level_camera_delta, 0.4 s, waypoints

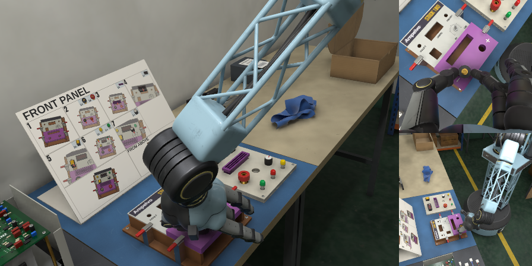R -33 539 589, 6 87 50, 100 -3 -6, 25, tips 0 -27 176, 30 95 177, 0 21 177, -30 107 171. Camera 621, -4 48 87, 100 7 0

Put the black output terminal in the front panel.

R500499500500500500505t500497500i500499500m500504501r500500500
